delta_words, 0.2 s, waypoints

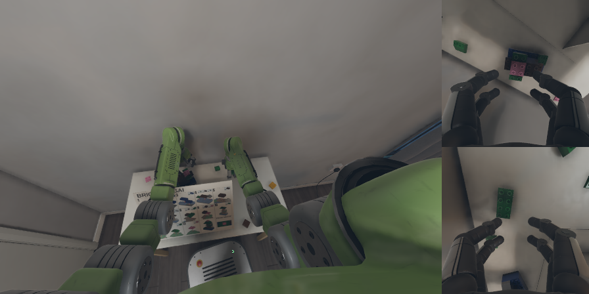R 56 841 437, -1 100 -1, 19 -1 -98, 44, tips 18 -30 147, 18 30 146, -18 30 147, -18 -30 147. L -196 752 419, 0 100 0, -78 -1 -63, 57, tips 18 37 147, 18 -36 147, -18 -36 146, -18 36 147. Base. Camera 911, 0 81 59, 100 0 0

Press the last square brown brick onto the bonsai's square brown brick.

R right 0 close 1t500499500i500500500m500500500r500500500 L right 5 up 3 near 2 ccw 16 open 1t500500500i500499500m500500500r500500500 B500500500
